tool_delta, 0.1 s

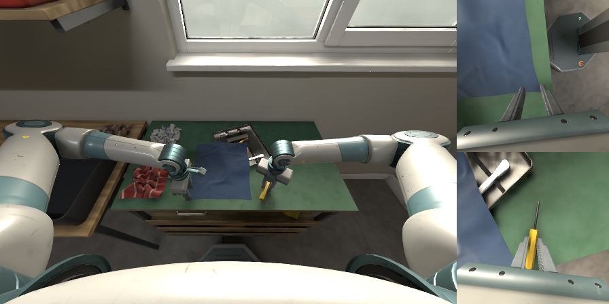R 181 665 309, 0 100 0, 88 0 -48, 22. L -172 640 272, 0 100 0, -1 0 -100, 41. Base. Head 0 52. Camera 688, 0 79 61, 100 0 0

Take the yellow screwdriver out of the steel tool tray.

R499499505500500500494 L500500500500500500500 B500500500 E501500
